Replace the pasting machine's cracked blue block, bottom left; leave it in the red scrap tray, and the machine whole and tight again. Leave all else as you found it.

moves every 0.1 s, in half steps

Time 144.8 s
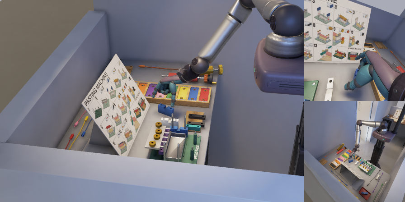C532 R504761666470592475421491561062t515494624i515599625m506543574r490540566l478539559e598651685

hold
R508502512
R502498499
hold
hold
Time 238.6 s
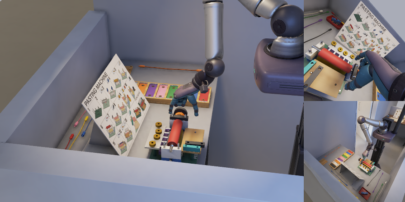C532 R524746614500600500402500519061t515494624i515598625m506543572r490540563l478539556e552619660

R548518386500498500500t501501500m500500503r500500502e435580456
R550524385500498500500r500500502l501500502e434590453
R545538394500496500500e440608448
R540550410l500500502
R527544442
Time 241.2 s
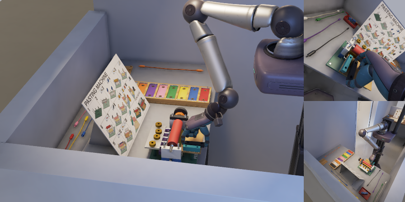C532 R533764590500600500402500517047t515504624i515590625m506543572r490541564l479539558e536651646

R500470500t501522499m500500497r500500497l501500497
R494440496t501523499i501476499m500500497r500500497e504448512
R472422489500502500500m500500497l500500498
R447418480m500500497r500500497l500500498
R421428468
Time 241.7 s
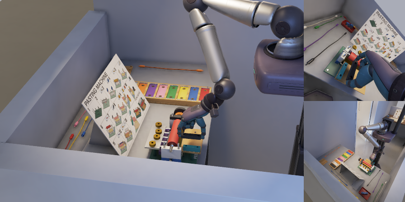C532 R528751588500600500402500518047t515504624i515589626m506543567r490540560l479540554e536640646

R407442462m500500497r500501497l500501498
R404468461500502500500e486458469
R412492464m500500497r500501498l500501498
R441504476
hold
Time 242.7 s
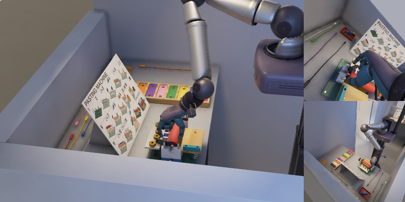C532 R510747581500600500402500519038t515511624i515584625m507544570r490541563l478539557e533632639

Rm500500505r500500502
Rr500500502l501500502
Rr500500502
R497496504508506494500t500490500i500510500
R488492508518516486500
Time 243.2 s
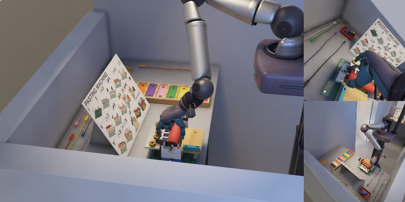C532 R509747582502600502402502521051t515502625i515592625m507544574r490541565l479539559e533631639

R479490508526524480500
R476492510529526474500
R475498508528528472500i500501500e478494444
R474504511528528470500
R476512510527528469500
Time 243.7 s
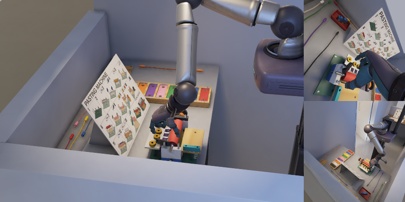C532 R504746584523595520410513541057t515498624i515596625m507544574r490541565l479539559e528628627

R475516508526528467500
R477518507523528466500
R478518509521528467500
R478520509520528465500
R477520512518528464500
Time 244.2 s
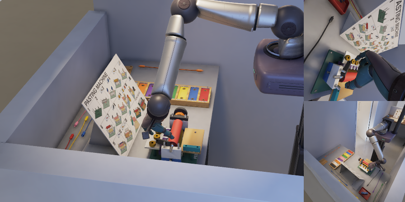C532 R500750586550582527425526561057t515498624i515596625m507544574r490541565l479539559e524637617

R477520512515528463500
R477520512512526462500
R482516509510520470500
hold
hold
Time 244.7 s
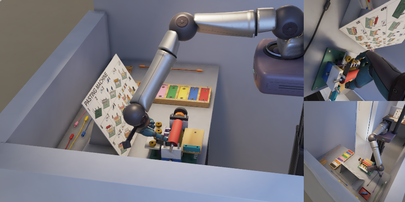C532 R497753588570567524442535573057t515498624i515596625m507544574r490541565l479539559e523649608

hold
hold
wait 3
R504498504
hold
hold
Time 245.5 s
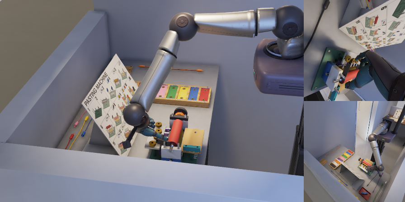C532 R497753588570567524442535574057t515498624i515596625m507544574r490541565l479539559e523649608

hold
hold
R511514504499500498500
R520528503501500497500
R525536505
R524530503501500497500
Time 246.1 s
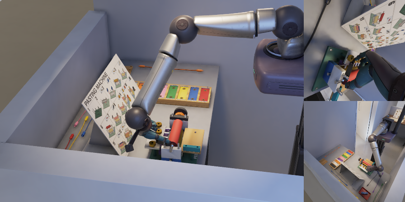C532 R499757589571566524442535574057t515498624i515596625m507544574r490541565l479539559e523652608

R517518503
hold
hold
R503500501
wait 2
Rt500505500i500494500
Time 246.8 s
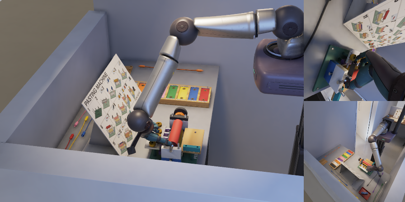C532 R501759589572565524443536574057t515498624i515596625m507544574r490541565l479539559e523654608

hold
Rt500505500i500494500
Rt500505500i500495500
Rt500505501i500494501
Rt500516500i501483500m500500497r500500498l500500498
Rt501527498i502473498r500500497
Rt501529497i502471497m500500497l501500497
R502494504t501530497i502471497m500500497r500500497
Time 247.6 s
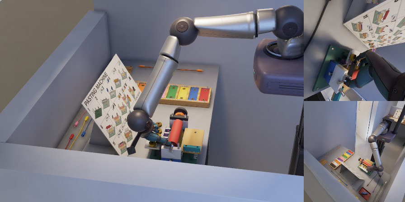C532 R501759589572565524443536574047t515504625i515589625m507544571r490541563l479539557e523654608

R502488504t501529497m500500497r500500497l501501498
R502478504m500500497l500500498
R504468503t502529497m500500497r500500497l500500498
R504464504497498508500
R506468504492492520500m500500497r500501497l500501498
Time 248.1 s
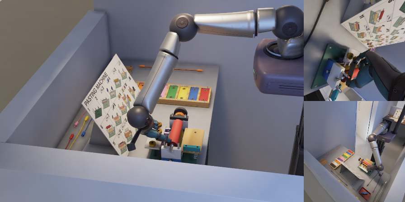C532 R501755589571566524442535573047t515504625i515589625m507544567r490541559l479539554e523650610

R510474502486488530500
R513478500481484534500
R515480499480484535500m500501498r499501499l500501499
R517482498478484536500e515450553
R517484498475484535500e518454554
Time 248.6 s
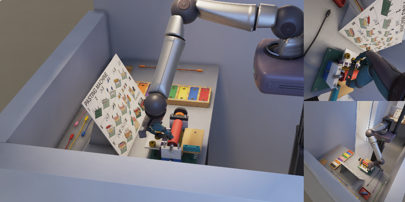C532 R502751589551583521427528563047t515504625i515589625m507545563r490542557l478541552e525637620

R519486497475484535500e520458553
R519488497472482534500e522464552
R521488496472482532500e524470551
R519488497472482532500e525478554
R520490499471484531500e528486560
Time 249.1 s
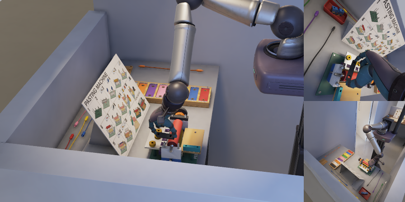C532 R504749587526596509414519548047t515504625i515589625m507545563r490542557l478541551e529629631

R520490499468484530500e533494569
R520492499467484528500e536508571
R520492499466484526500e542518579
R520494499466482526500
R520494499465482524500
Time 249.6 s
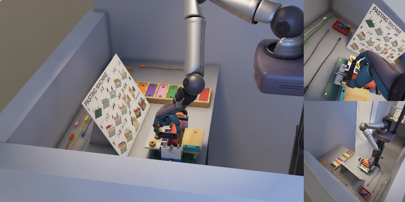C532 R507748586508599490407511536047t515504625i515589625m507545563r490542557l478541551e537631646

R519494497463482525500
R517494498463484523500
R517494498462484522500
R515496499469486518500
hold
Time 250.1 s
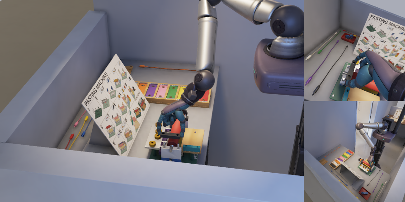C532 R510747585494593463402502521047t515504625i515589625m507545563r490542557l478541551e553641665

R504498500
R502498499496498502500
hold
hold
hold
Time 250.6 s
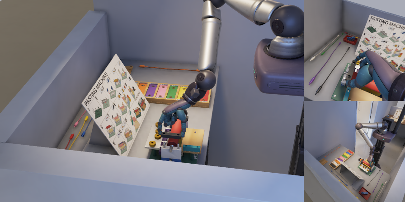C532 R510747585493591459402500519047t515504625i515589625m507545563r490542557l478541551e556643668

R502502486503502501500
R502506477504502500500
R502510477504502500500
R502512486
R502514495
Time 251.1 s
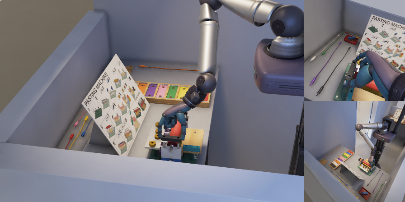C532 R510748581492592461402500520047t515504625i515589625m507545563r490542557l478541551e553645665

R504516498e501518502
R503518501e502522499
R503520501e502522499
Re503516501
R502508499
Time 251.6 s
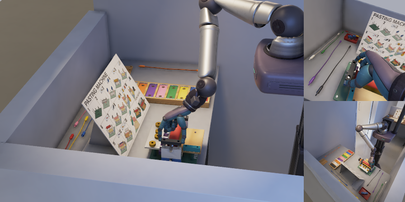C532 R510752581492592461402500520047t515504625i515589625m507545563r490542557l478541551e553649665

hold
hold
hold
R503502501
R503508501
R503520501
